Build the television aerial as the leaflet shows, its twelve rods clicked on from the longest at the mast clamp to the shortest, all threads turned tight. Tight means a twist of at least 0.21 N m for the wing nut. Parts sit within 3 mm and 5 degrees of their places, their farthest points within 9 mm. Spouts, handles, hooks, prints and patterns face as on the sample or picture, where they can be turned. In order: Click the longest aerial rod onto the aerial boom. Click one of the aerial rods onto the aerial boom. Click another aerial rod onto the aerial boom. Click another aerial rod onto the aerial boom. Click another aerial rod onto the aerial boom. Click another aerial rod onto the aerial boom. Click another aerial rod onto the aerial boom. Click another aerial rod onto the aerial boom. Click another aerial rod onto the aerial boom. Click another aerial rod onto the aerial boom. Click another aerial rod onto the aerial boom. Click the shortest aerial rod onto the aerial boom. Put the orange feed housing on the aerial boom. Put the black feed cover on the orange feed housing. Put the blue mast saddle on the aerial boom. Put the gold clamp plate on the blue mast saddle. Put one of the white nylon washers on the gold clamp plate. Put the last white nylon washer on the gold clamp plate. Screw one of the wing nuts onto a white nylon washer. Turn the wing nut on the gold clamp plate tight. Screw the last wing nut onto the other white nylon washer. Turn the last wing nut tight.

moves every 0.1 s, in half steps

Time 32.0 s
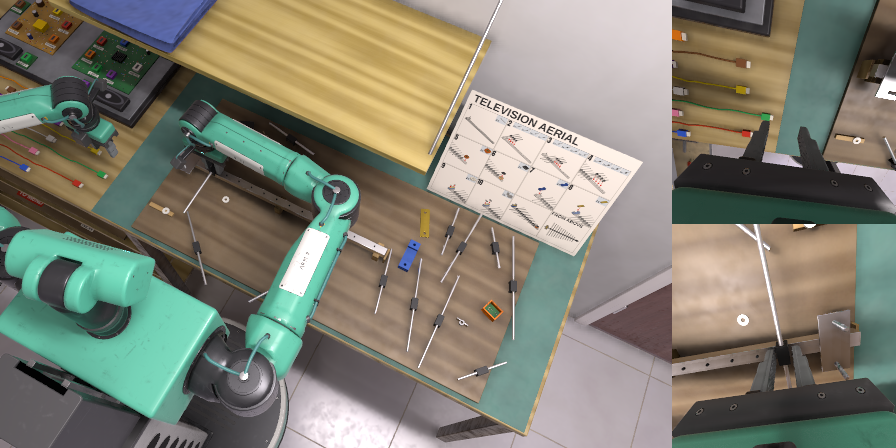C567 R430826423500600500411500545026e506767370 L364812426500600500589500455040e276763396

R499502497
hold
R502496497
R502486497
R506476495
R523466487500510500500
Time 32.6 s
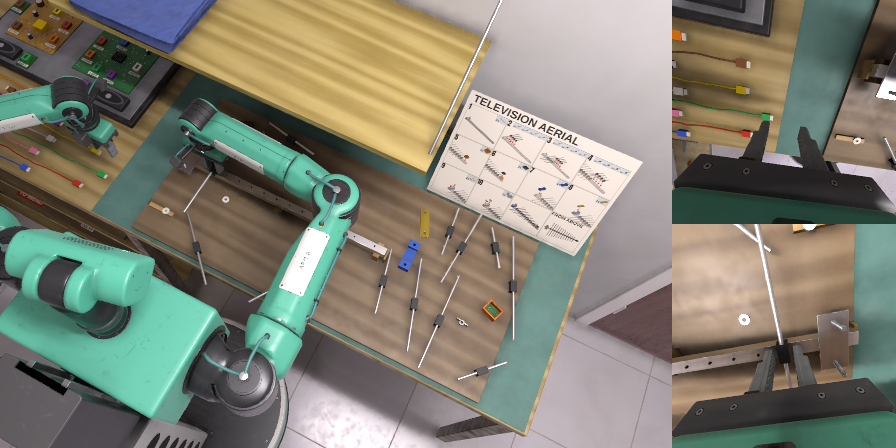C567 R430823423500600500411500545026e507766370 L364812426500600500589500455040e276763396

R548462480500520500506
R572472469500530500500
R586486462500536500500
R592496461500538500500
R592498461498538499500
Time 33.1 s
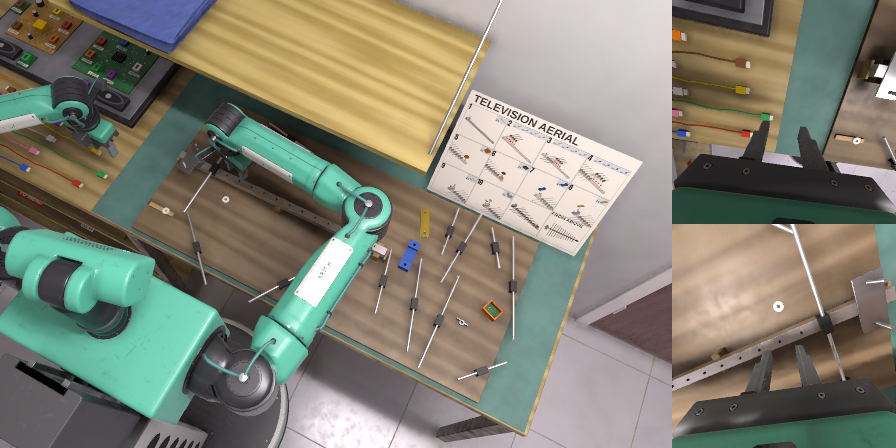C567 R449818416500600501426499568032e524763360 L364812426500600500589500455040e276763396

R592500461498538499500
R592500461500538500500e567496441
R592498461500540500500e565496438
R592498461500540500500e562498434
R592500461498538499500e555500434
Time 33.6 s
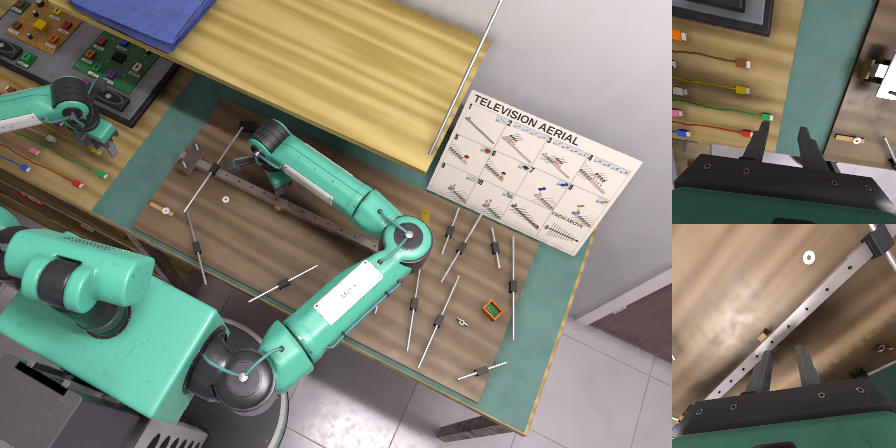C567 R473818406500600501455499589032e542762343 L364812426500600500589500455040e276762396

R592498461498538499500
R591498463500538500500
R591496463500538500500
R592498461500538500500
R592498461500538500500
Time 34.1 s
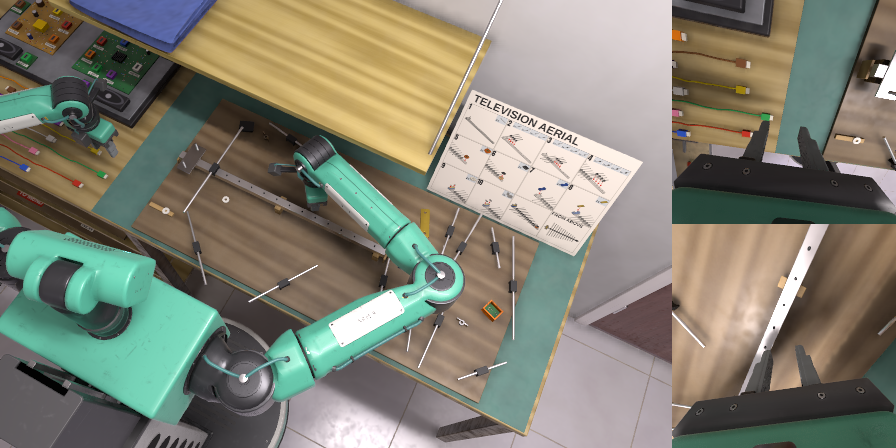C567 R498818396499600500489500599032e556762323 L364812426500600500589500455040e276763396

R592500461498538499500
R592500461498538499500e529496425
R592498461501538498500e524496429
R591498463501538498500e521498427
R589500462500538500500e516502434
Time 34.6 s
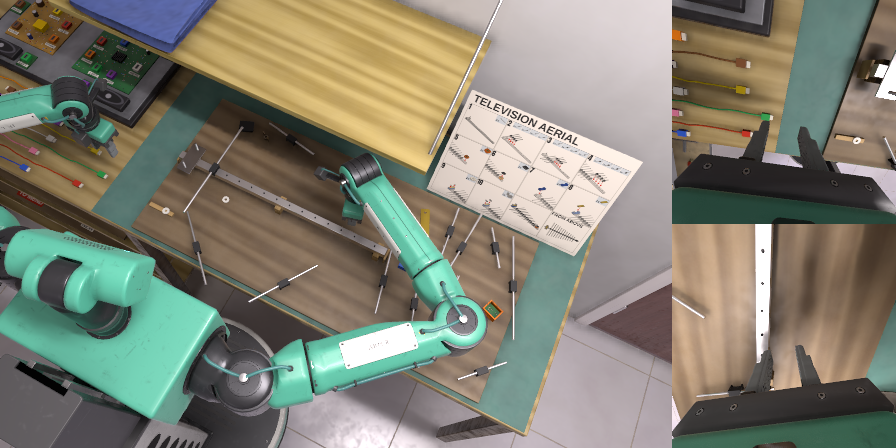C567 R522818387500600500524500597032e563762303 L364812426500600500589500455040e276762396

R589500462500538500500e514502434
R591496463498538499500e511502437
R592498461498540499500e508502442
R591498463500540500500e506502446
R591498463501538498500e503500449
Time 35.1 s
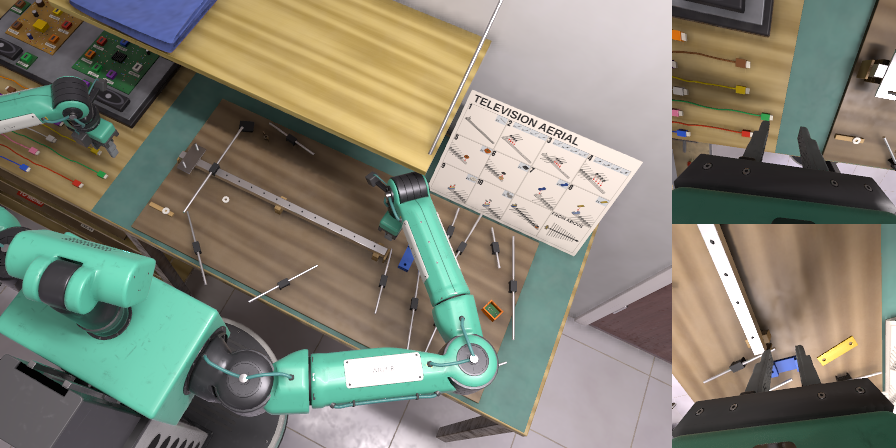C567 R547818377499600500557500582032e566762286 L364812426500600500589500455040e276763396

R591498463501538498500e502498455
R591498463498538499500
R589498462498538499500
R590500460501538498500
R591498463501538498500
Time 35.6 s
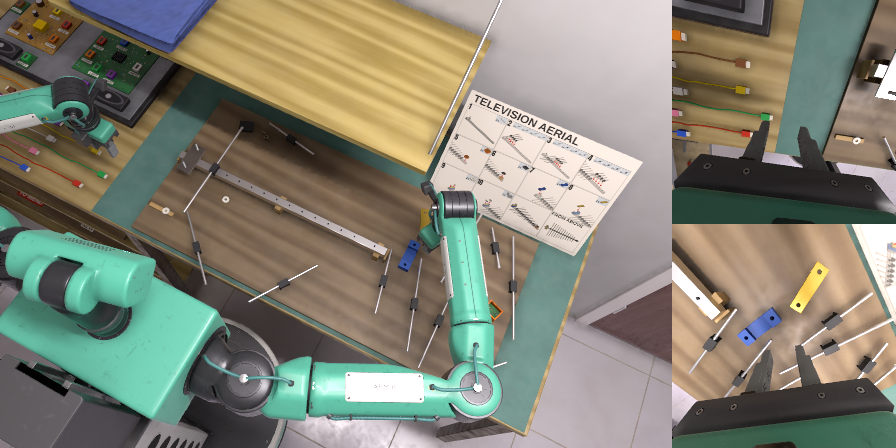C567 R571818367500600500582500557032e566763274 L364812426500600500589500455040e276763396

R591498463500538500500
R589500462500538500500
R589500462498538499500
R591498463499538497500
R591496463501538498500e501496498
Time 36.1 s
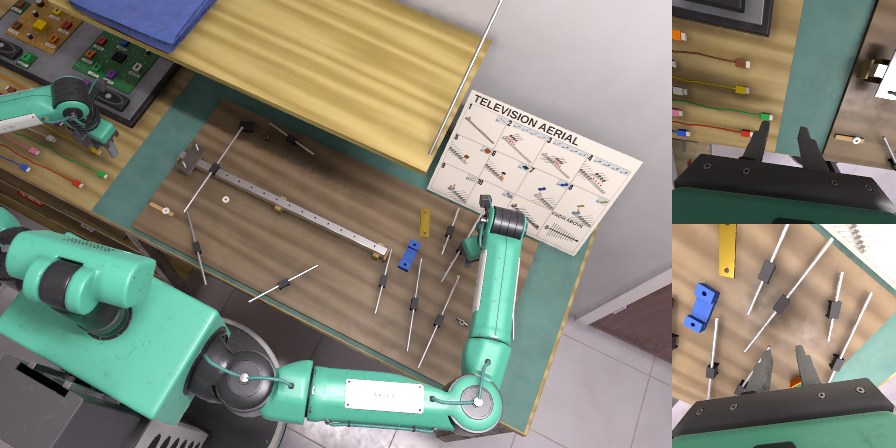C567 R596818357500600500597500525032e566763269 L364812426500600500589500455040e276763396

R589498462501540498500e502496501
R588498463501538498500e503498509
R579504467498534499500e503502514
R567510473498528499500e502504518
R544516482499518497500e501504516
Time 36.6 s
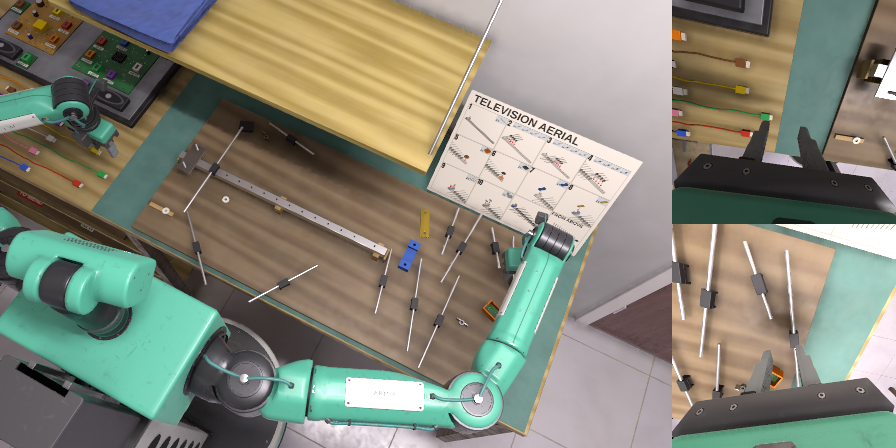C567 R618819348499600500600501492032e566763271 L364812426500600500589500455040e276763396

R521516490501510498500
R505510496
hold
R498498499
hold
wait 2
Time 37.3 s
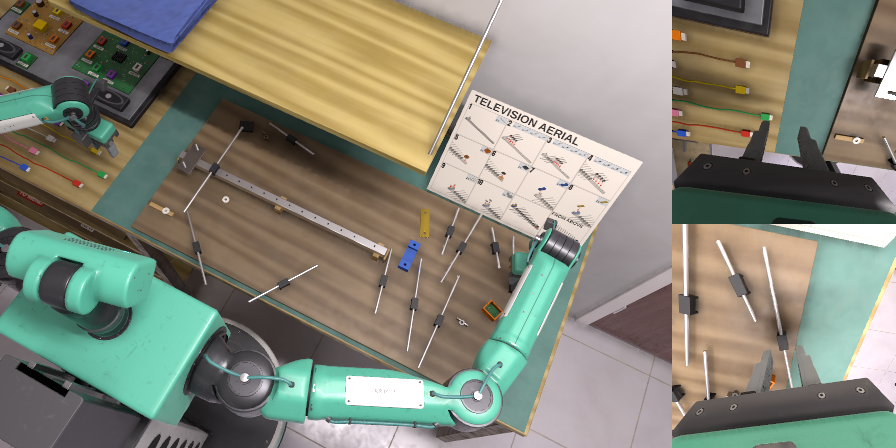C567 R621822347500600500599500488032e566764272 L364812426500600500589500455040e276762396

R497496501
R494496501
hold
hold
hold
R498506499
